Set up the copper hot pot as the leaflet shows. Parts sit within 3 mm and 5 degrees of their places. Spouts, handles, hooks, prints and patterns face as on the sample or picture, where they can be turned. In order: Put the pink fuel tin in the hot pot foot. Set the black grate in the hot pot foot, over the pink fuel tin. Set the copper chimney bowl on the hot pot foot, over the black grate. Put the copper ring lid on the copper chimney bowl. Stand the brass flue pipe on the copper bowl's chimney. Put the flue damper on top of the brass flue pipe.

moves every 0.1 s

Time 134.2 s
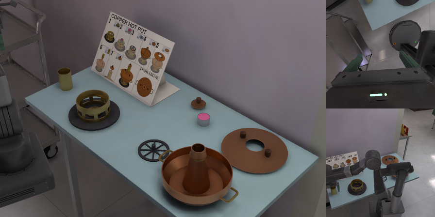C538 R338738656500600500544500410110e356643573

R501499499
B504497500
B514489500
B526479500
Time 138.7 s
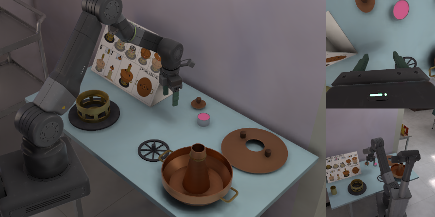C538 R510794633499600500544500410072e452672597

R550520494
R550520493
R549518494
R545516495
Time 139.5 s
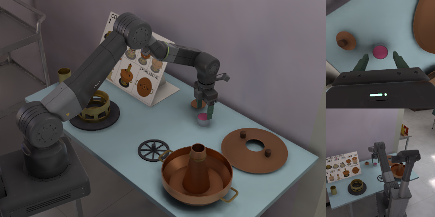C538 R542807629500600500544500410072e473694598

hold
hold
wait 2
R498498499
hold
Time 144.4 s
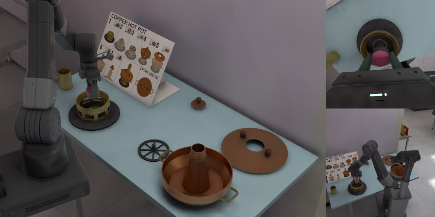C538 R426791644500600499545499411051e405655597

hold
hold
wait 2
R501500499
hold
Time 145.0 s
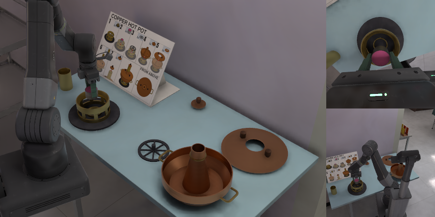C538 R426791644500600500545500411051e404655597

hold
hold
R501507499
R501516500
R500528500
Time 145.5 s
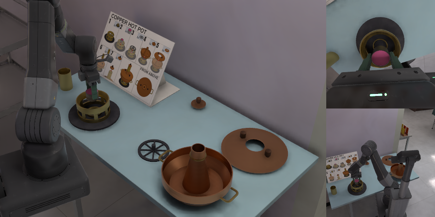C538 R426795644500600499545500411051e405657600

R500536500501500500500
R500536499
R500529498
R500519498
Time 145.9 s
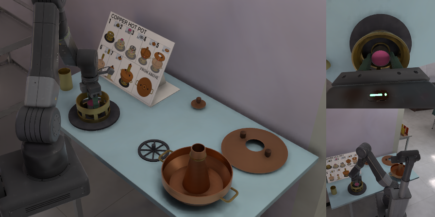C538 R426810644500600500545500411051e406666612

R500512499
R500506499
R500503499500500500513
hold
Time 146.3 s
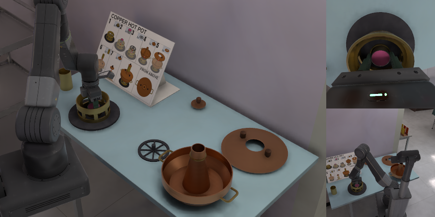C538 R426813644500600500545500411051e407669615

hold
hold
hold
hold
R500492499
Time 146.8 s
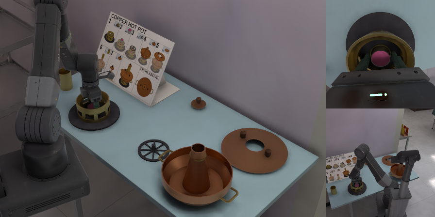C538 R426814644500600500545500411064e407669615

R500484499
R500471499
R500460499
R500452498
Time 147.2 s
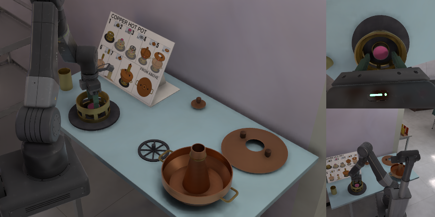C538 R426802644500600500545500411064e406661606

R502450497500500500472
R513458488
R525469478
R534485471
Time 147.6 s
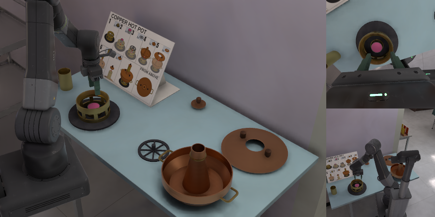C538 R431784639500600501545501411045e407651589

R538498467
R539507467
R538511466
R538515466
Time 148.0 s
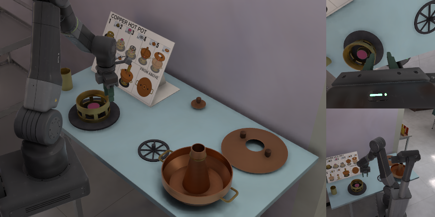C538 R448786625499600500545501411036e415650585

R538516467
R537517467
R537518467
R537519468
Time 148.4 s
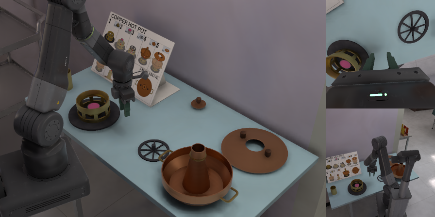C538 R464793611499600501545501411036e428653585

R537519468
R536519468
R536519469
R534519470
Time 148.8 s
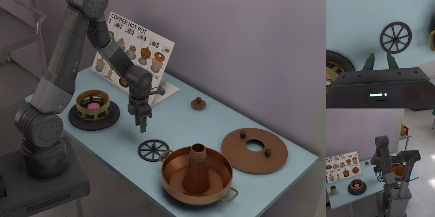C538 R480802597499600501545501411036e443659584

R531517473
R523511480
R514506487
R506502494
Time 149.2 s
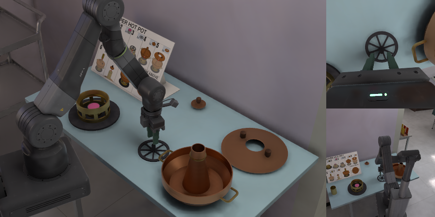C538 R490807588499600501545501411036e454664581

hold
hold
hold
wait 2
R498499500
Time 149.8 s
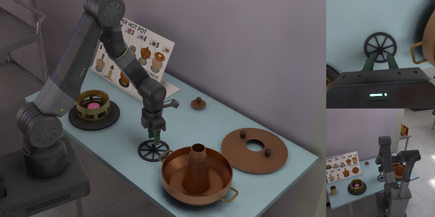C538 R491808587500600500545500411036e454664581

hold
hold
hold
R499504499
R499511499
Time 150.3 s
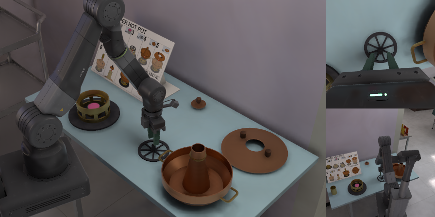C538 R490808587500600500545500411036e454664582

R499518499
R500521500500500499500
R499518500
R499512500
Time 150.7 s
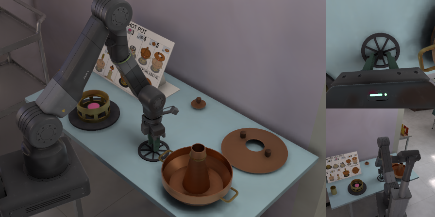C538 R490816588500600500545500411036e460670586

hold
R499501499
R499499499500500500464
hold
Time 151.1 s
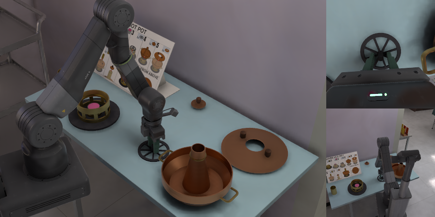C538 R490818587500600500545500411036e460671586

hold
hold
hold
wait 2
R500493500
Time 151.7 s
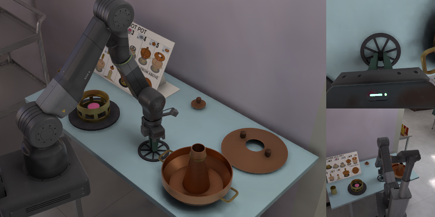C538 R490818587500600500545500411015e460671586

R498484501
R491473506
R483465513500501500500
R474465521
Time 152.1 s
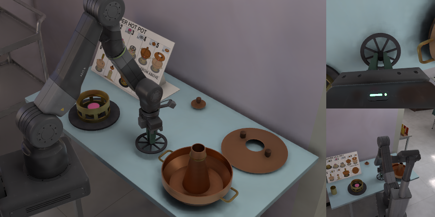C538 R487807591500600500544500410015e451663583

R467469527500501500500
R464474530500501500500
R462478531500502500500
R462482532
